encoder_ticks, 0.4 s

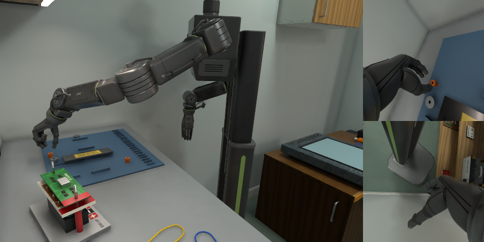R joints -58 10 -3 132 3 -72 -74, 87 -249 804, -5 -60 -80, 10 79 -60, 81, tips 13 -10 103, 18 89 104, 3 90 105, -11 90 102, -24 88 86. L joints 61 38 -80 72 48 -42 37, 639 212 915, 1 0 -100, -98 17 -1, 25, tips 13 -21 104, 20 -58 105, 5 -58 105, -8 -34 55, -18 -32 49. Torso joints 841. Base. Camera 220 1046 1285, -6 -95 -31, -100 5 3
1389,2165,2018,3545,2082,1230,1200,81,13,-10,103,18,89,104,3,90,105,-11,90,102,-24,88,86,2738,2479,1134,2864,2599,1569,2465,25,13,-21,104,20,-58,105,5,-58,105,-8,-34,55,-18,-32,49,841,0,0,2048

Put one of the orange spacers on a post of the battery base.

1390,2165,2018,3545,2082,1230,1200,81,13,-10,103,18,89,104,3,90,105,-11,90,102,-24,88,86,2707,2451,1131,2808,2584,1614,2458,26,12,-20,104,20,-57,105,5,-58,105,-8,-34,54,-17,-32,50,841,0,0,2048
